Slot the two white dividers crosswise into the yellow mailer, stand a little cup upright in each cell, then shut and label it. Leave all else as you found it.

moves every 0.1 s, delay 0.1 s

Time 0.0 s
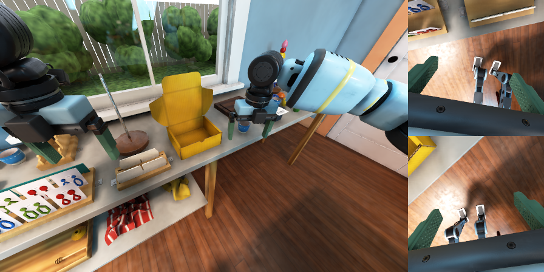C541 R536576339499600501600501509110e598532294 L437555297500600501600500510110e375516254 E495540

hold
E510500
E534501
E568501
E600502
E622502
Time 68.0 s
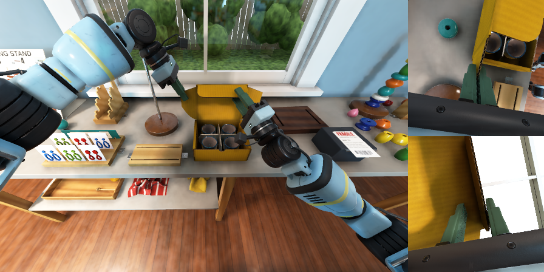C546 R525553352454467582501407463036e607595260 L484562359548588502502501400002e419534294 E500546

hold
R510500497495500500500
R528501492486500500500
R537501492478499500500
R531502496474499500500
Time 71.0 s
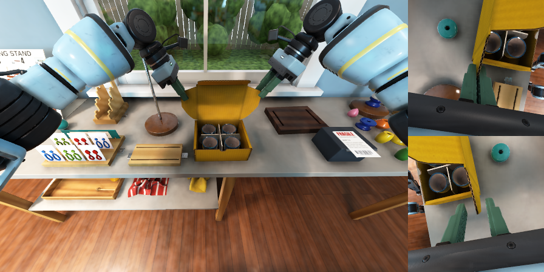C546 R546559360452588499498500600030e596533291 L484562358548588501502500400002e419534294 E500546

hold
hold
R500500500500500500470
R500500500
hold
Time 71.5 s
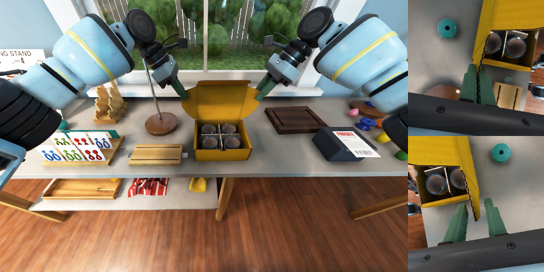C546 R545562361452588499498500600019e596535291 L484562358548588501502500400002e419534294 E500546

hold
hold
hold
R500500497500509500500 L501500497500491500500
R499500493500518500500 L501500494500482500500
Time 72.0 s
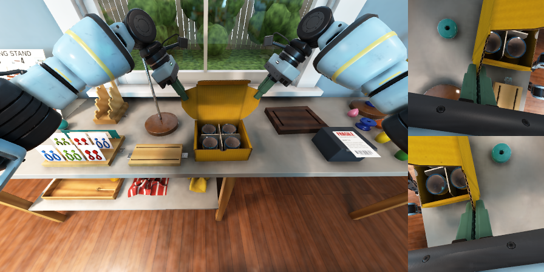C546 R545562361452588500499500600002e596535291 L484562358548588502504500400002e419534294 E500546

R499500491500522500500 L502500492500478500500
R498500492500522500500 L502500492499478500500
R497501493499521500500 L503500493499478500500
R496501493499521500500e514497491 L504500493499478500500
R496501493499522499500 L504500493500479500500
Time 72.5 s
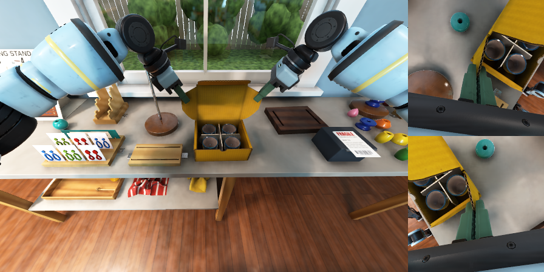C546 R544562356456587521542500591002e610538284 L485562354542588523547500412002e407534291 E500546

R495501493499522499500 L505500493500479500500e495489497
R495501493499521499500 L506500494499479500500e499489498
R494501494499521499500 L507500495499479500500
R494501494499521499500 L507500495499478500500
R493501494499521499500 L507500495500479500500
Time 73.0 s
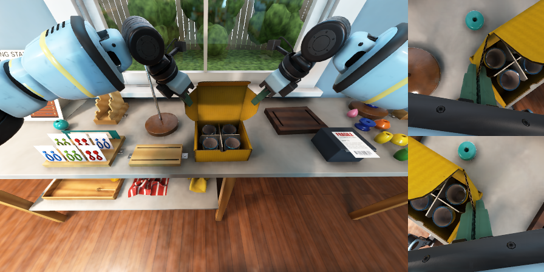C546 R542562353467587535572500569002e613536282 L487562352532588536576500434002e406531290 E500546

R492501495499521499500 L508500496499479500500
R492501496499521499500 L508500497499479500500
R492501497499520500500 L509500497499479500500
R492501497500520500500 L509500497500480500500e520488504
R491502496501521500500e487492508 L509500496501480500500e519488503
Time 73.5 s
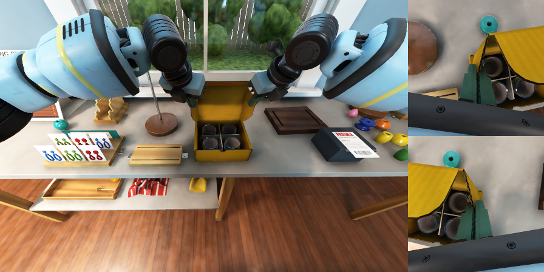C546 R539562351483587546594500535002e610534283 L491562350515587546595500470002e413527292 E500546

R490502496502521500500 L510501496502479500500
R490502496502520500500 L510501496502479500500
R491503496504519500500 L510502495504481499500
R494507492510511500500 L507505491510489499500
R497510487515503500500 L505509486515497500500
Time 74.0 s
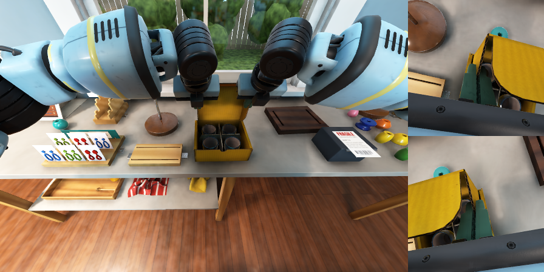C546 R535563348502582558600501496002e604531286 L494563346495582558600499509002e423522293 E500546

R498512484518499500500 L504511484518501500500
R498514485519499499500e511509494 L503512484519502501500
R498517485521499499500e509508495 L502516484521502501500e502506502
R499521484524498499500e507518496 L502520483524501501500e510509505
R499523484526498499500e503528498 L503523483526501501500
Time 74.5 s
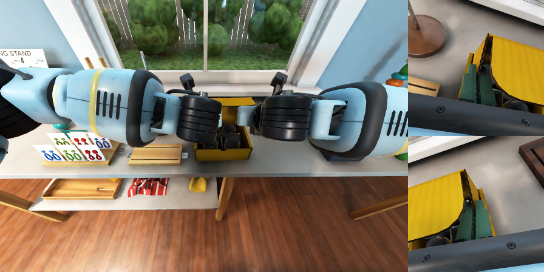C546 R535570339501551586600504496002e611538283 L495570338494551586600497509002e423526294 E500546

R498525487526499499500e496532502 L503524486527501501500
R498523490524500499500 L503523489524502501500
R498514494515499498500 L503515493515502501500
R498505498504499498500
hold
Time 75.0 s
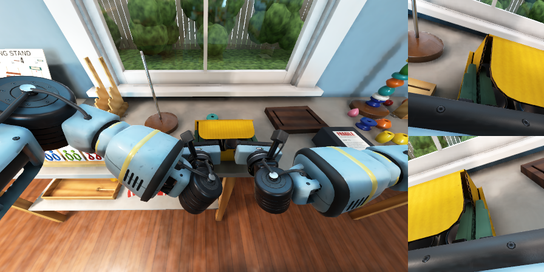C546 R535579334501519598600505498002e610551283 L495578333494519598600495507002e431534296 E500546

R497500501
R497500501500499498514
hold
hold
hold
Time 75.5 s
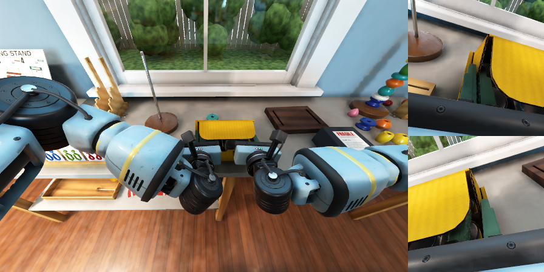C546 R535579334500519598600505499016e610551283 L495579333494520598600495507002e431534296 E500546

R500500498
R500497483
R502493470498500500500
R514488479488501500500e517495488
R528485496478501499507e534490475
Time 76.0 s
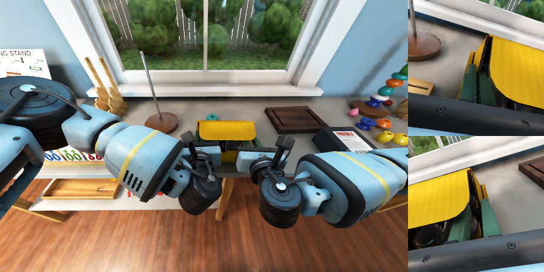C546 R536577326500523597600504499016e610552283 L496579333496520598600495505002e431534296 E500546

R528483504476495496500e537481470
R519483504478486493513
R507479503481478491500
R498477502484473489513
R491477501485470488500
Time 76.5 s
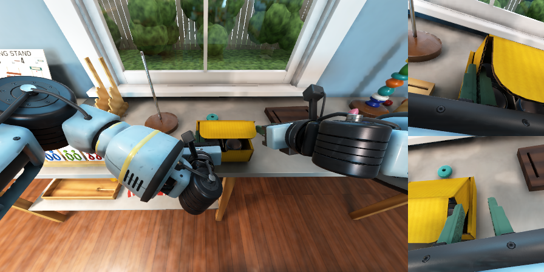C546 R545565328483561577596492527049e629538267 L496579333495520598600496506002e431534296 E500546

R487478501486468488512
R482480500487467489500
R476484497486466489500e483481516
R474492498486467488500
R474499499486468488500
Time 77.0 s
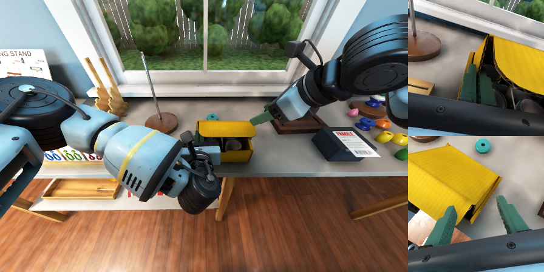C546 R537556328465581546566486574061e626530269 L496579333496520598600495505002e430534296 E500546

R469504500486468488500
R464506500487468488500
R462509501488469488500
R465510501488471489500e443495530
R476517501492480492500e460500519
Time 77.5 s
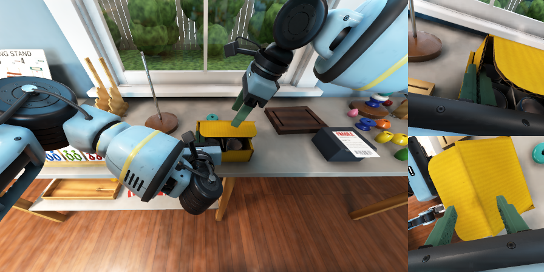C546 R519559328470595503511500599061e603526286 L496579333495520598600496506002e431534296 E500546

R489524501497491497500e485509508
R498521500e499510503
R501509500
L500500500
hold
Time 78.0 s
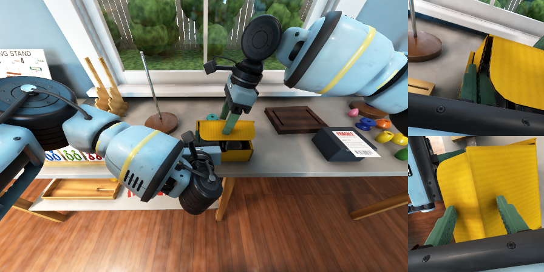C546 R514566328475597495497505600061e593528291 L496579333495520598600496506002e431534296 E500546

L500500500500499500514
hold
hold
hold
hold
L500498487
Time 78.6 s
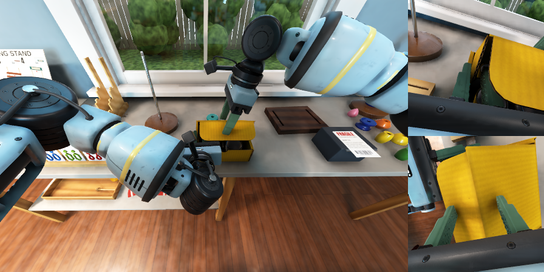C546 R514567328475597495498505600061e593528291 L496579333494520598600496507016e432534296 E500546

L501494470e506498501
L489490477491503497500e480491497
L471487498479507493503e438470488
Re500499501 L464488515472509490500e418463476
L471490520471509489511e425475470
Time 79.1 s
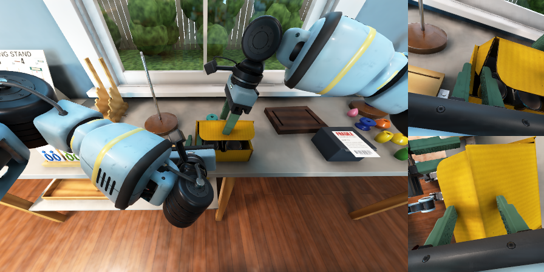C546 R514567328475597495498505600061e593528291 L490576326500534594600492503017e420529294 E500546

L487495527471509489500e448490475
L501499536471509489510e472495485
L510501541473509490500
L513502540475509490500
L514503537477508491510
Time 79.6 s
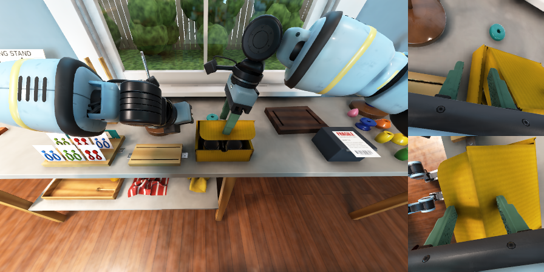C546 R514566328475597495498505600061e593528291 L484573342525574563596472496038e398522284 E500546

L514504532479507492500
L515504528480507493500
L518506524482506493500
L526510520484505494500
L531513516486505495500
